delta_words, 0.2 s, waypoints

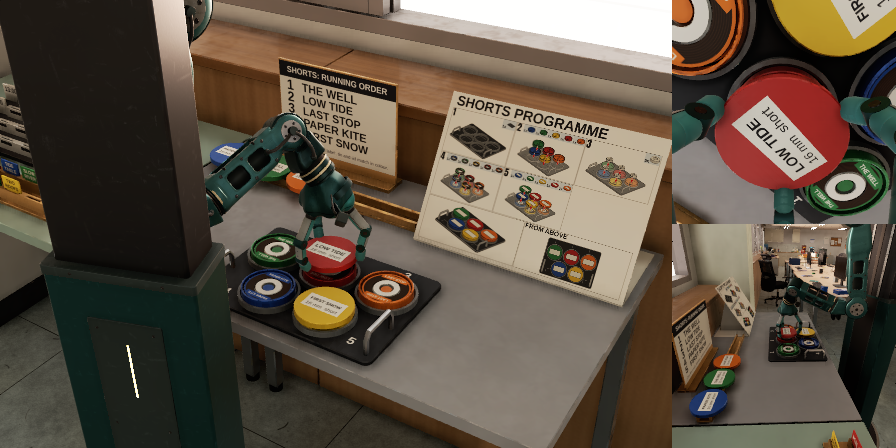R -36 887 1330, 0 100 1, -98 -1 22, 99, tips 0 -59 152, 49 28 152, -50 29 152. Base. Camera 954, -1 53 85, 100 2 0

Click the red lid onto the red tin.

R down 1 near 2 tipaway 0 close 15t500533494i458476487m544475486 B500500500
